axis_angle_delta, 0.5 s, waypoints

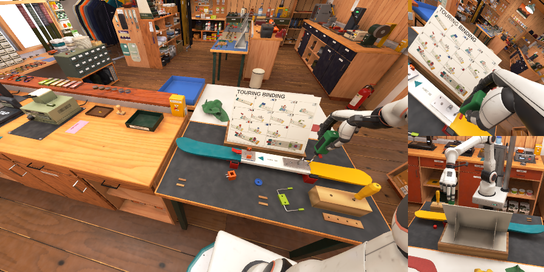R 601 -151 246, -1 -2 -100, 97 26 -2, 35, tips 25 38 177, 33 95 179, 8 93 177, -15 61 79, -31 59 73. Base. Camera 17 185 700, 66 25 -70, 36 -93 0

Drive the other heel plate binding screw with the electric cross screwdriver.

position: -0.1 0.0 -0.5; rotation: -0.04 0.65 -0.76 0.3; gripper: 2.0; thumb: 0.8 4.1 -1.5; index: -0.3 -2.3 -0.7; middle: -0.1 -1.9 -0.8; ring: 0.0 0.1 0.0; little: 0.1 0.0 0.0
base: 0.0 0.0 0.0
